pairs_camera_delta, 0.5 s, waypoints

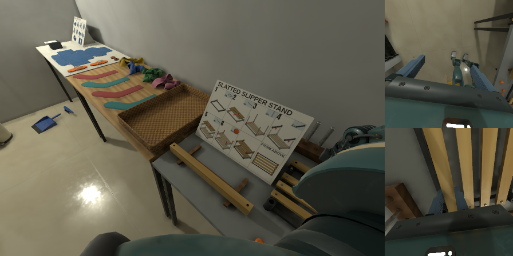R 474 179 597, -1 74 67, -70 48 -54, 27. L -447 118 261, 0 74 67, 90 -29 32, 110. Base. Camera 1416, 0 -74 -67

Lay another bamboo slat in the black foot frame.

R: position x=+0 y=+6 z=+6 rotation rx=+0.0 ry=+0.2 rz=-0.2 grip=-11 | L: position x=+0 y=+0 z=+0 | base forward=+0 left=+0 turn_left=+0.0
